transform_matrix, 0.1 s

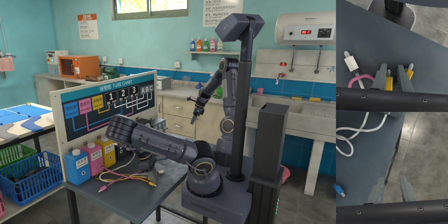R 418 -427 116, 33 14 -93, 39 -92 0, 30. L 317 164 15, -33 -12 -94, -34 94 0, 21. Base. Camera -293 976 691, 52 -80 -31, -84 -54 -1
right matrix: 0.859 0.393 0.328 0.418 0.369 -0.920 0.135 -0.427 0.355 0.005 -0.935 0.116; gripper: 0.030
left matrix: -0.883 -0.336 -0.329 0.317 -0.315 0.942 -0.115 0.164 0.348 0.002 -0.937 0.015; gripper: 0.021
base: 0.000 0.000 0.000

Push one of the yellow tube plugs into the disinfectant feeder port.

right matrix: 0.859 0.393 0.328 0.418 0.369 -0.920 0.136 -0.427 0.355 0.004 -0.935 0.115
left matrix: -0.881 -0.343 -0.326 0.322 -0.322 0.939 -0.119 0.161 0.347 0.000 -0.938 0.013
